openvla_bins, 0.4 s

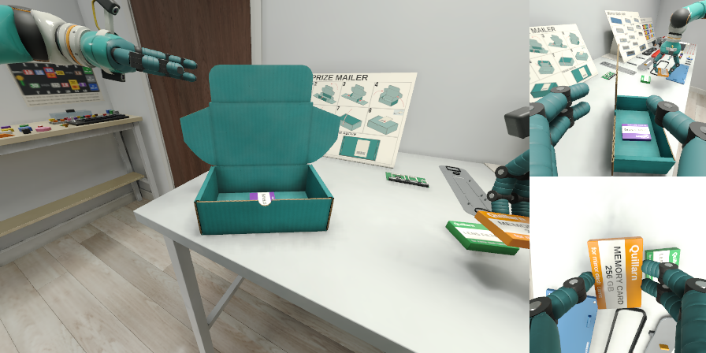R 324 58 230, -1 89 46, 22 -45 87, 48, tips 0 -33 145, 12 32 146, -12 32 147. L -150 -193 349, 98 16 14, 6 45 -89, 62, tips 0 40 146, 12 -39 146, -12 -39 146. Base. Head -3 27. Camera 251, 0 -89 -45

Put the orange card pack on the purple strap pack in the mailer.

71 95 151 129 49 86 68 128 128 128 128 128 128 128 128 128 128 128 128 128 128 128 126 128 128 128 128 128 128 128 128 128 128 128 128 128 128
